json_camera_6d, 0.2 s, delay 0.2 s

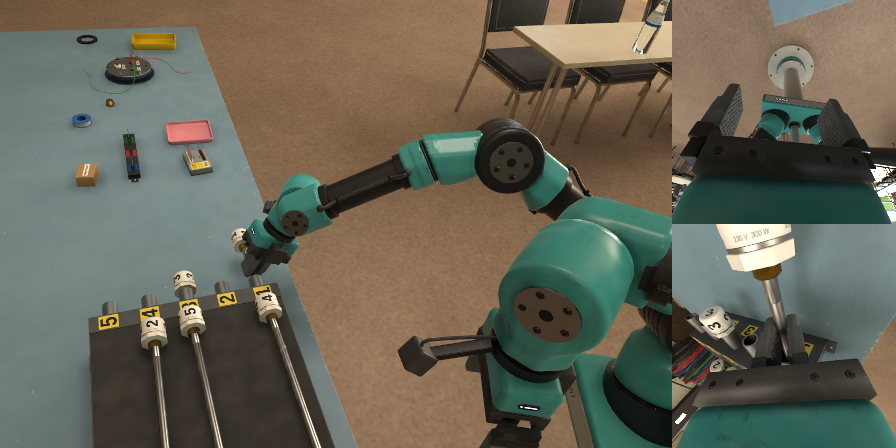R -173 91 1101, -56 74 37, 75 26 61, 11. L 159 188 550, -11 74 67, 10 -66 75, 94. Camera 896, 11 -74 -67
{"right": {"position": [-0.173, 0.091, 1.101], "rotation": [-0.352, -0.624, 0.698, 0.747, 0.262, 0.611], "gripper": 0.011}, "left": {"position": [0.159, 0.188, 0.550], "rotation": [-0.989, -0.150, -0.003, 0.098, -0.660, 0.745], "gripper": 0.094}}

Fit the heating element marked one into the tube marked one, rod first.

{"right": {"position": [-0.173, 0.091, 1.101], "rotation": [-0.353, -0.622, 0.699, 0.748, 0.262, 0.610], "gripper": 0.043}, "left": {"position": [0.159, 0.188, 0.550], "rotation": [-0.989, -0.151, -0.003, 0.098, -0.660, 0.745], "gripper": 0.094}}
